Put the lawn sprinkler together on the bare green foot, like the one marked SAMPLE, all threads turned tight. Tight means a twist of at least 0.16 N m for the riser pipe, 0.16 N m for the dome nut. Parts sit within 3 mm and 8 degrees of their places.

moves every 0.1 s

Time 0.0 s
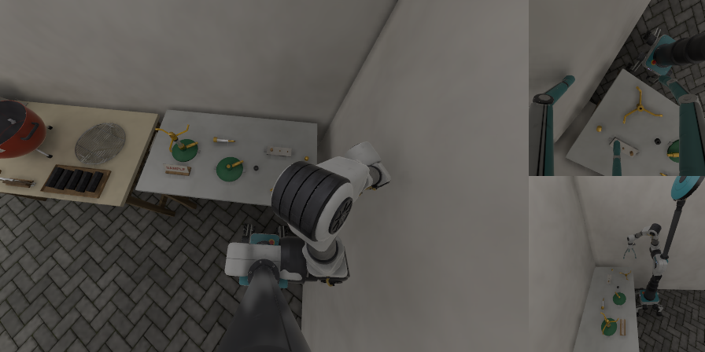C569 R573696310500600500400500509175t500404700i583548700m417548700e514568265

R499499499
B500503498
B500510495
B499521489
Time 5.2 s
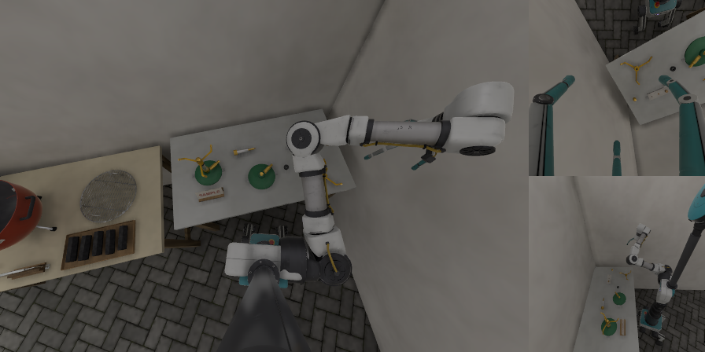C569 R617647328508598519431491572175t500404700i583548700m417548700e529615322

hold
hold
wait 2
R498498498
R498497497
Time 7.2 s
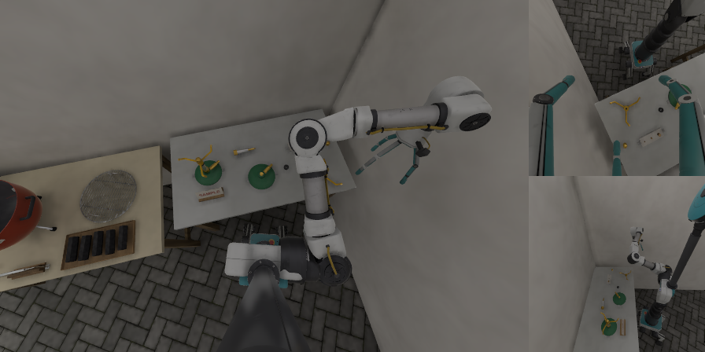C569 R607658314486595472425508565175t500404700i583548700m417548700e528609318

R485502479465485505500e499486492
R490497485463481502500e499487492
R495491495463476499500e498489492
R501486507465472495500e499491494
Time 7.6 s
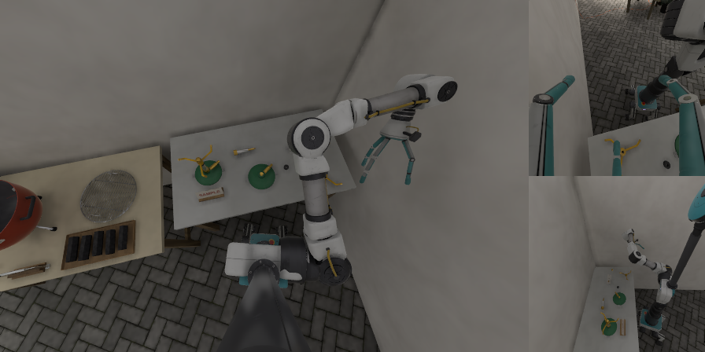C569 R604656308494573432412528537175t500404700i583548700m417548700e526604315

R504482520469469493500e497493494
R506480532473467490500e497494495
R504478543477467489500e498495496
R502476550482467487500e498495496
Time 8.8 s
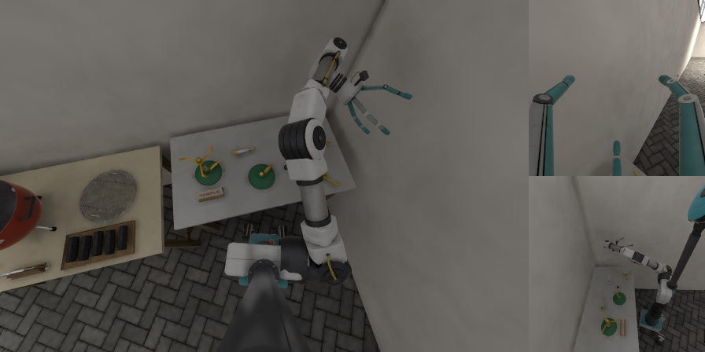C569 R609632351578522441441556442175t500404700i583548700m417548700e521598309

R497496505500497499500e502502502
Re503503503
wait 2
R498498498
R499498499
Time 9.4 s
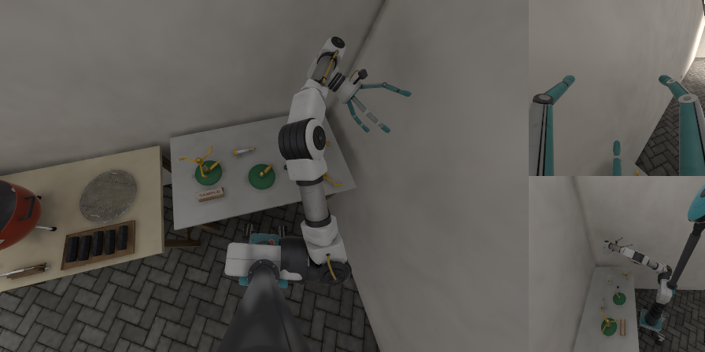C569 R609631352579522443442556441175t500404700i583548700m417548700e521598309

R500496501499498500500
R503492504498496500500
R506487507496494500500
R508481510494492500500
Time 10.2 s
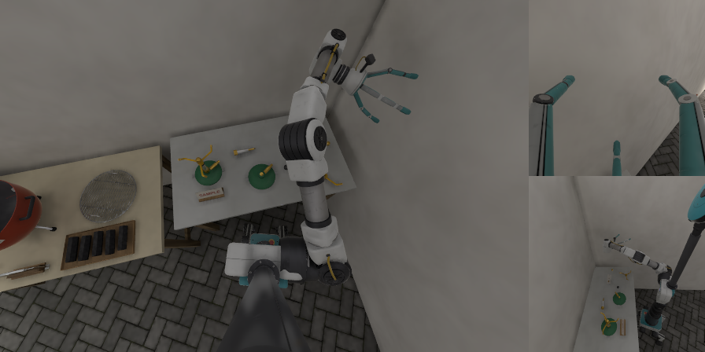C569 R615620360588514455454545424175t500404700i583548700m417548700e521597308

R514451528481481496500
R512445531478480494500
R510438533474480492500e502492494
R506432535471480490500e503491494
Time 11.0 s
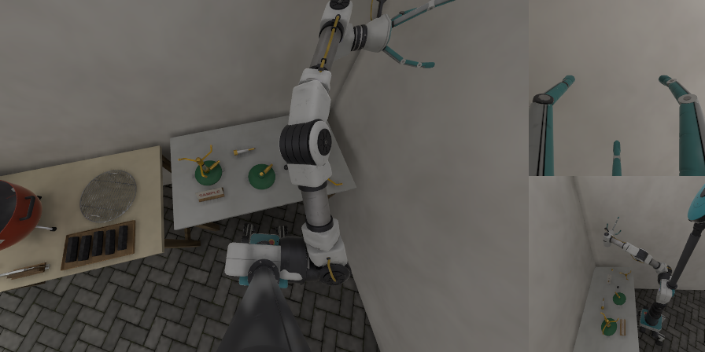C569 R622573388598480500497486401175t500404700i583548700m417548700e521590302

R476410534459489472500e500491491
R468409531457493468500e500490491
R461409528457496464500e500490490
R454412525457500461500e500490490
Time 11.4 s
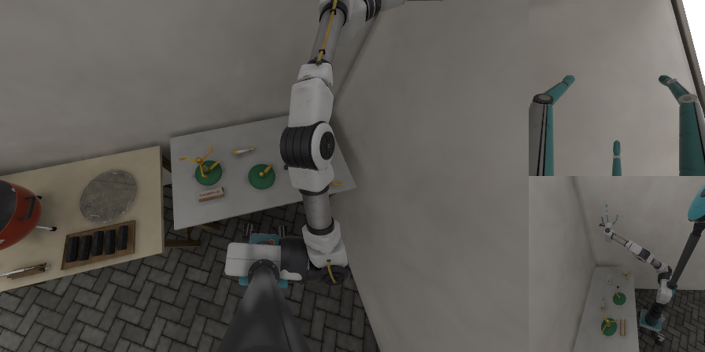C569 R612540402585455526493440421175t500404700i583548700m417548700e521586298

R448416521458504458500e500491490
R443420518458507454500e501491489
R437426519459508450500e502491490
R434440524460506448500e504493493
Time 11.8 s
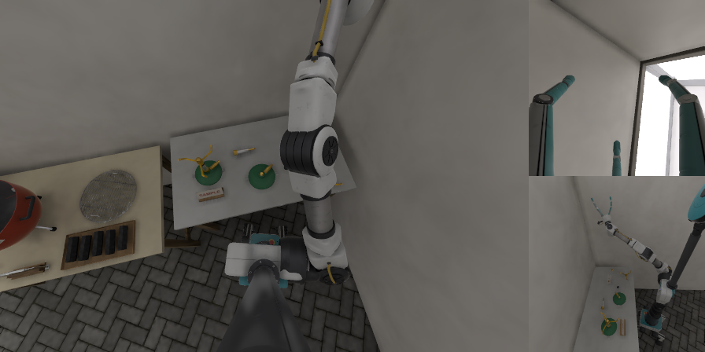C569 R592510412559438551451422462175t500404700i583548700m417548700e520583294

R436460529462502450500e507495497
R441481531464500454500e508498501
R448496529465500457500e510499503
R456508524465502458500e511499503
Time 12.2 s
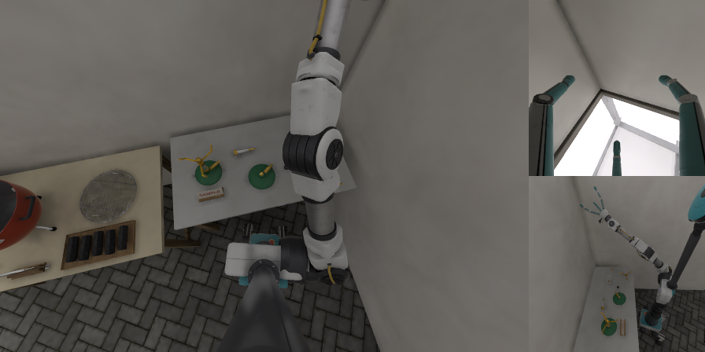C569 R569501425527444578413451494175t500404700i583548700m417548700e521581292

R464517517465503459500e512499503
R473526512466503461500e512499504
R479533507468503463500e512500505
R483539504469503466500e511501506
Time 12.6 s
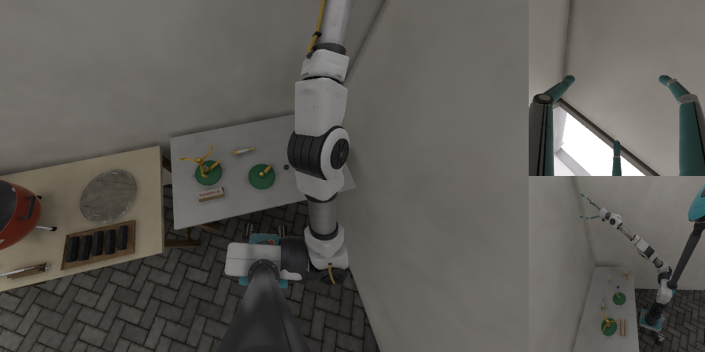C569 R559509432512469595401491509175t500404700i583548700m417548700e524580293

R489542500469503469500e512504508
R496541495471504471500e510503509
R502539489472505473500e510503508
R505536484474505476500e509503507
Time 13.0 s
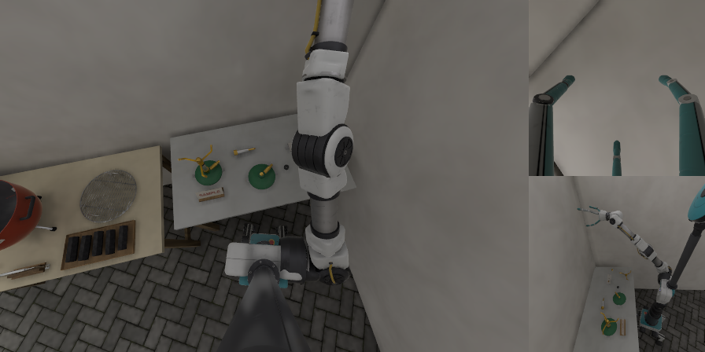C569 R556526433511503599406531509175t500404700i583548700m417548700e526581294

R508531481476505479500
R510528479478505481500
R512524479480505483500
R511521479482505485500
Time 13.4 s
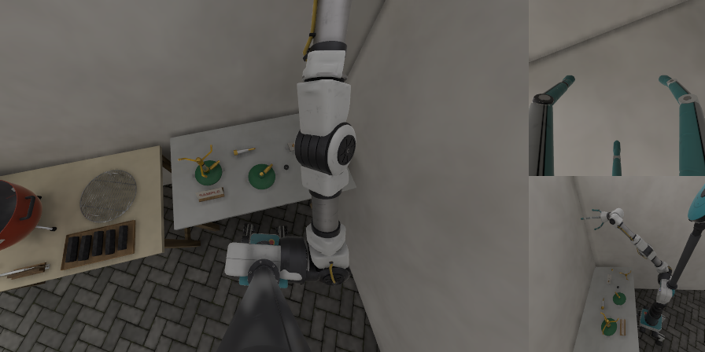C569 R560540426522530593418558501175t500404700i583548700m417548700e528581295

R511517479485504488500
R509513480487504490500
R507510482489503492500
R505507485492503494500
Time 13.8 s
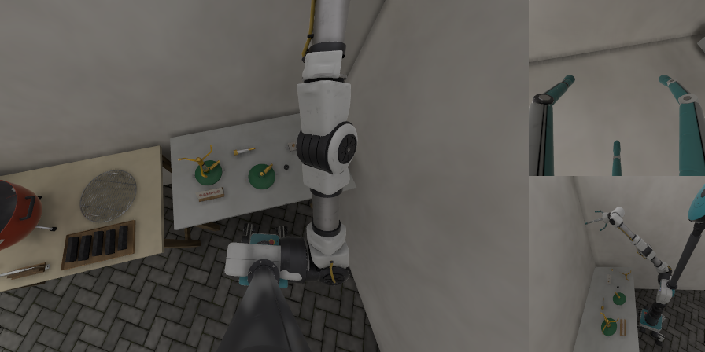C569 R565546419531542586426567494175t500404700i583548700m417548700e530582297

R504505490494502496500
R501503493
hold
hold
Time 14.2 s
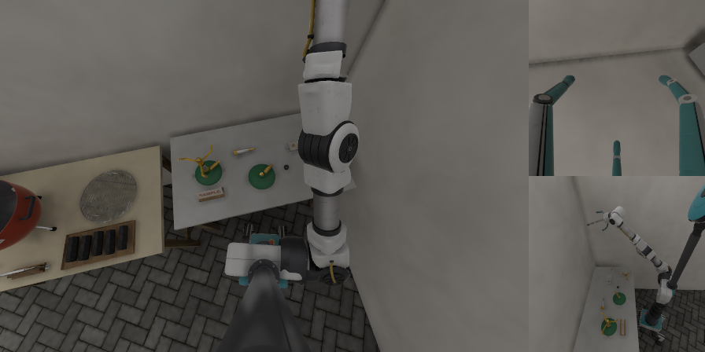C569 R566548416534545583428569491175t500404700i583548700m417548700e530582297

hold
hold
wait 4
R498500497
hold
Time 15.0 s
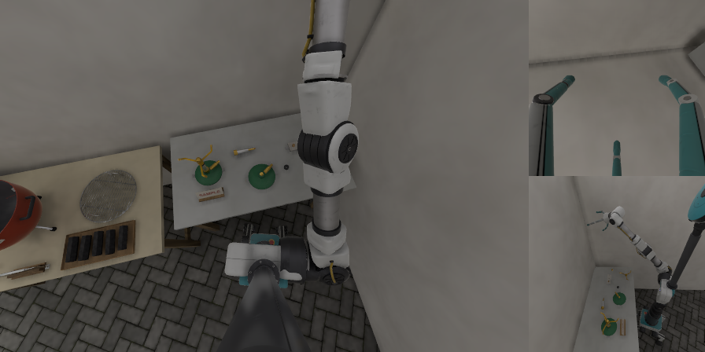C569 R566548416534545583428569491175t500404700i583548700m417548700e530582297

hold
hold
hold
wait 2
R499500498
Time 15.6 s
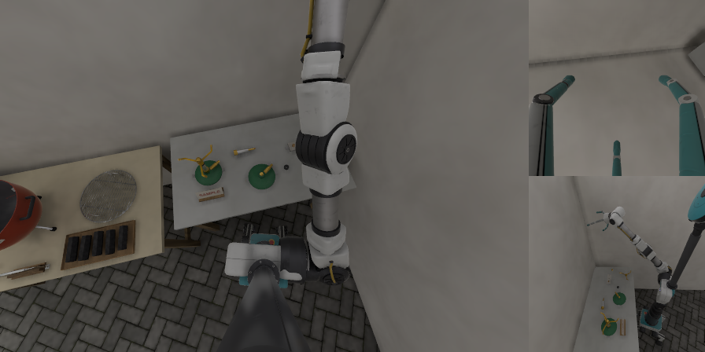C569 R566548416534545583428569491175t500404700i583548700m417548700e529582296

R502502499499501500500
R504504499499501501500
R507507500499501502500
R509510500499502503500
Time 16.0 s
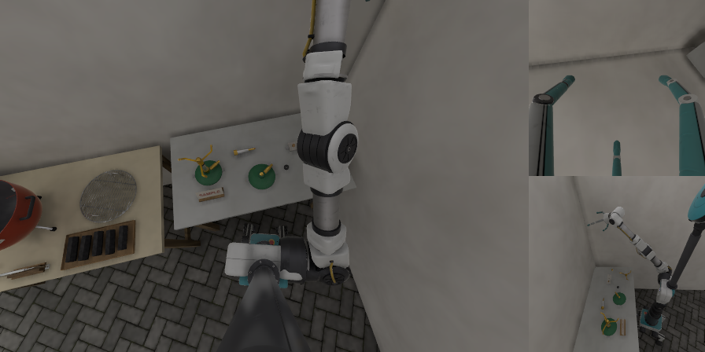C569 R568550416534546582427568491175t500404700i583548700m417548700e530582297

R510511499498502503500
R513512499498502504500
R517514500498503504500e509506509
R518515500498503505500e508507510
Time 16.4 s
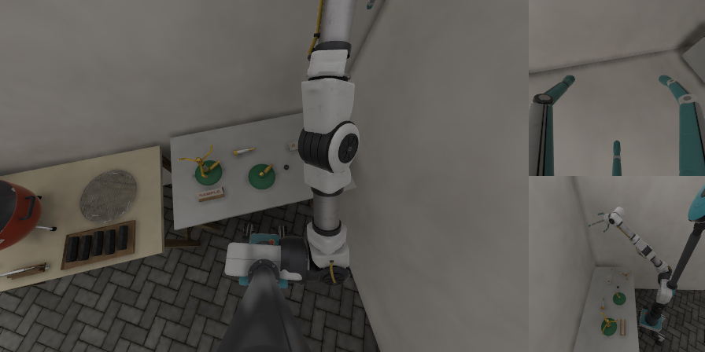C569 R573555417534550580424565492175t500404700i583548700m417548700e530582297

R518516499498503505500e508507511
R519515499498503506500e509506508
R521515497499504506500e508506509
R522513496500504507500e508506509
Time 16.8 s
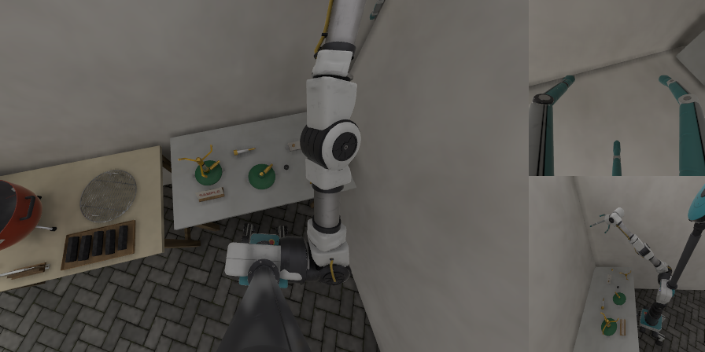C569 R580561416533553578420559494175t500404700i583548700m417548700e532584300

R522512496500504507500e508507509
R521510496500504507500e510507508
R521508495501504506500e509507509
R520506495502503506500e508508510
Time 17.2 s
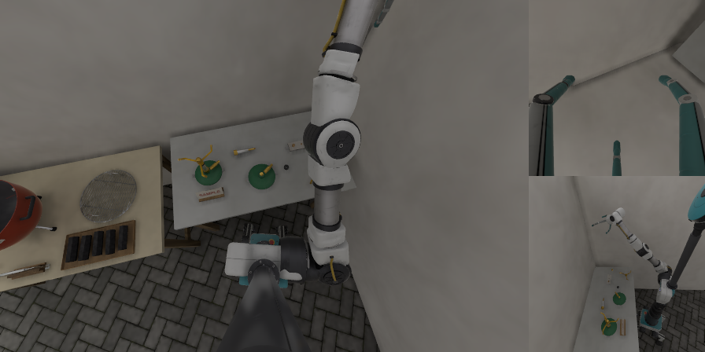C569 R588565415533556576415552498175t500404700i583548700m417548700e534586302

R518502495504503506500e507509511
R515498495504502506500e509510510
R512493494505501505500e508510509
R509490495506500504500e507509509
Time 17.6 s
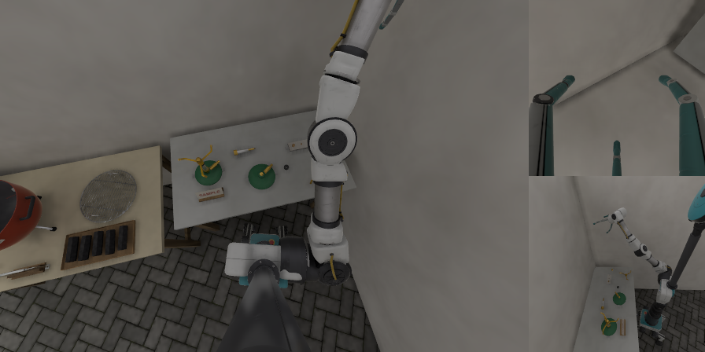C569 R594566414531555578412547503175t500404700i583548700m417548700e535589305

R504486495507500502500e505508510
R498482496508499501500e503510510
R492479497508497500500e504511510
R486476498508495499500e504512509
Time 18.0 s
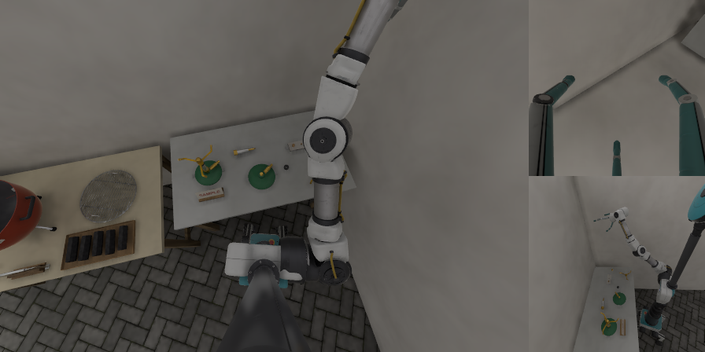C569 R595559413529548583410544506175t500404700i583548700m417548700e535593308

R480475499508494497500e504512510
R472473500508492495500e503513510
R463474502508491494500e502514512
R454475504507489492500e501514511
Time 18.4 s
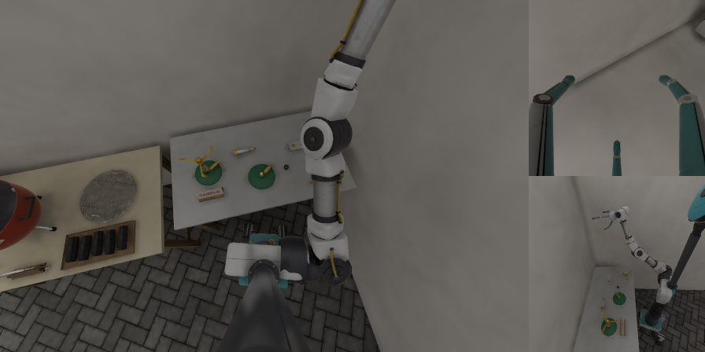C569 R587550414524538589412548503175t500404700i583548700m417548700e536597312

R446479505506488490500e500515512
R438484506504486489500e500515511
R430490507503485487500e500516512
R424497508501484486500e499517511
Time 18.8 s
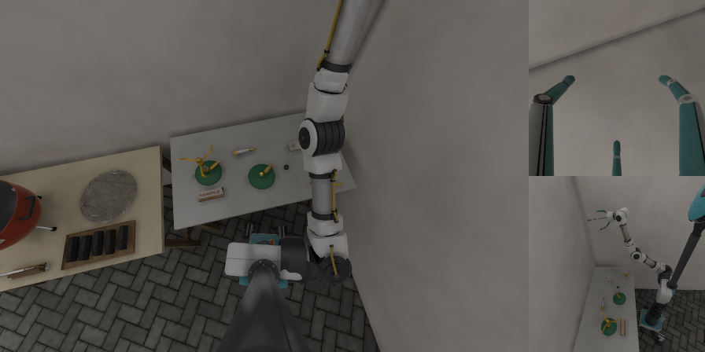C569 R566544418516531594420559493175t500404700i583548700m417548700e535602315

R419506509499483485500e499518510
R415516510497482485500e499518510
R413526509495482484500e499519510
R412537509493481483500e499520510
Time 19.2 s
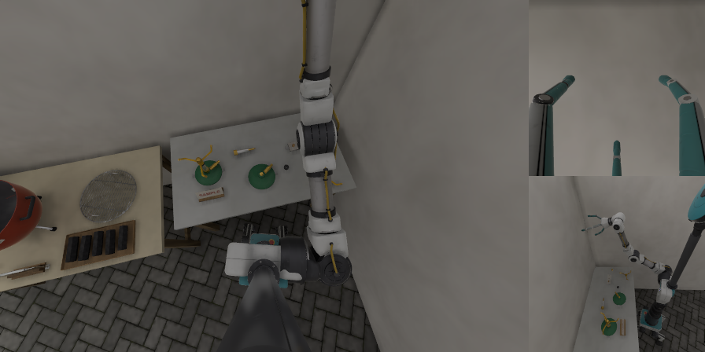C569 R537549423503533594435572477175t500404700i583548700m417548700e534608319

R413547507491481483500e500520510
R416557506490482483500e501521511
R420566504488482483500e501521510
R426573501486483483500e500521508
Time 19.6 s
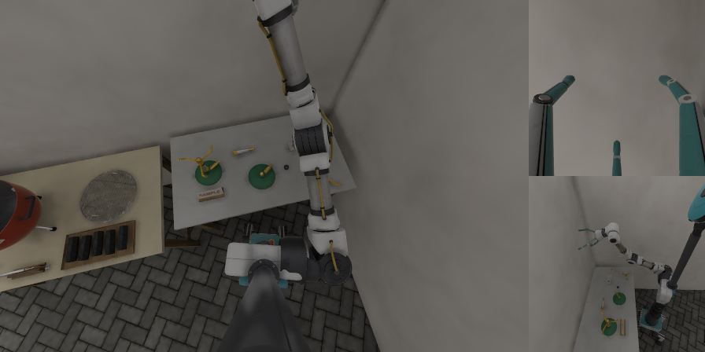C569 R507569426492545589458580456175t500404700i583548700m417548700e533616322

R432579498485484483500e500519508
R439583495484485483500e500518507
R447586493484486484500e502519507
R455587490483487485500e499517507
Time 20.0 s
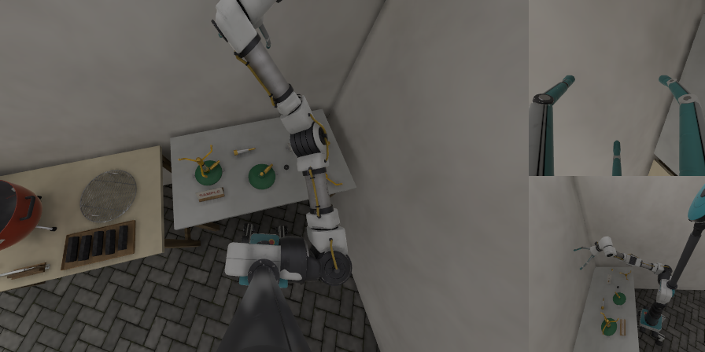C569 R487595426489560579481577439175t500404700i583548700m417548700e533623325

R462586488483488486500e499517506
R468583485483490486500e499515504
R475581483483491487500e499513504
R481576483484492488500e498512504
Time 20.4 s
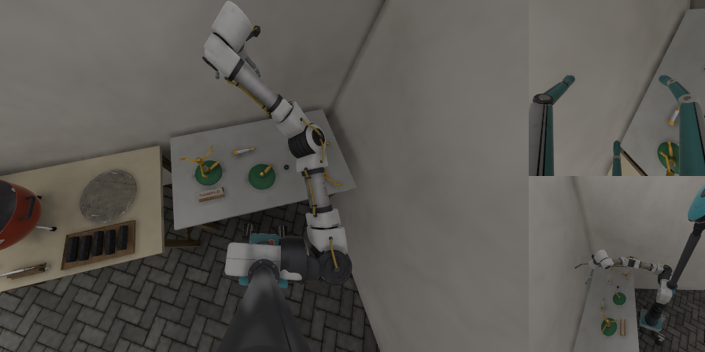C569 R473630420492578561504562422175t500404700i583548700m417548700e533629327

R487570482485493489500e501512503
R491564482486494490500e499512503
R494557482487495491500
R496548484488496493500e498510502
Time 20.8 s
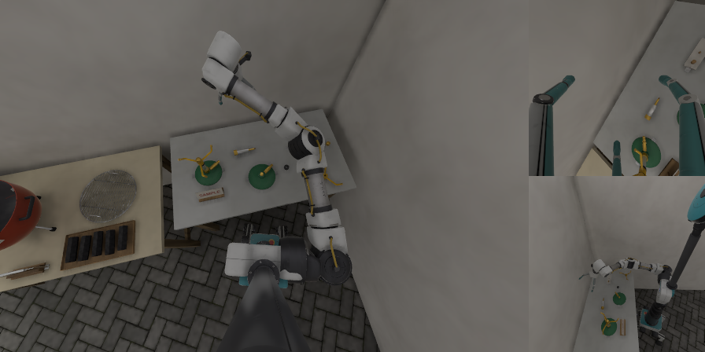C569 R470654414498589546517546413175t500404700i583548700m417548700e534633328

R497542484490497494500
R499534487492498494500e499505500
R500527489494498495500e499504501
R499518492495498497500e498502500
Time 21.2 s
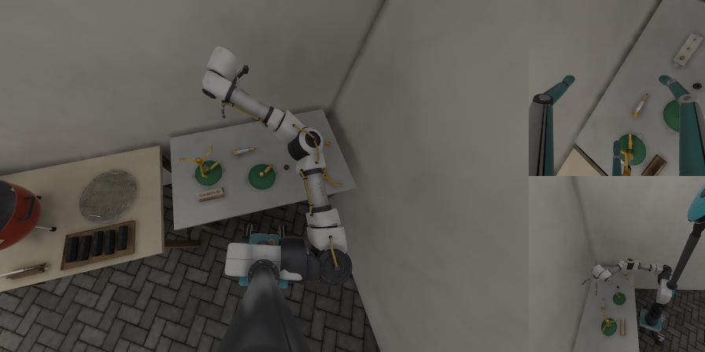C569 R470668409503593537523535409175t500404700i583548700m417548700e534635328

R499510494e499501501
hold
hold
hold
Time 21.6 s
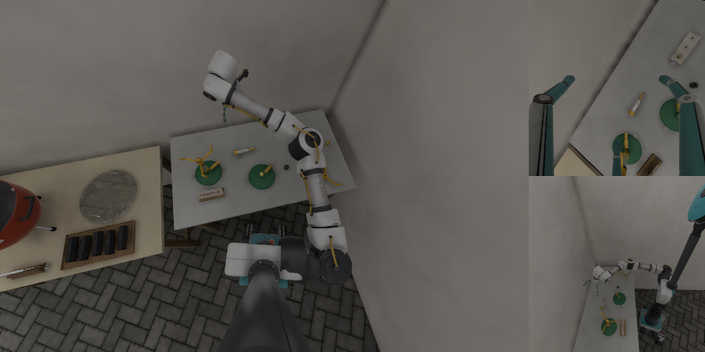C569 R470671407504594534524532409175t500404700i583548700m417548700e534636328

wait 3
R499499499
hold
R500499499
hold
hold
